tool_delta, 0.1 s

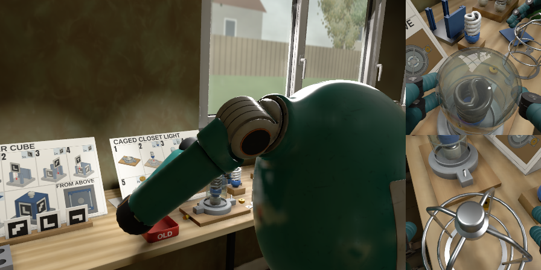R 260 404 1195, -72 68 -14, -19 0 98, 123, tips 0 -71 145, 12 70 147, -12 69 146. L 56 358 1105, 37 57 73, 89 0 -46, 74, tips 0 50 146, 12 -42 147, -12 -41 147. Base. Camera 512, 0 19 98, 100 -3 0

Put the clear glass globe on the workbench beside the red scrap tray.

R512501476500500500501t500500500i500500500m500500500 L537500473500500500485t500487499i500512499m500512499 B500500500
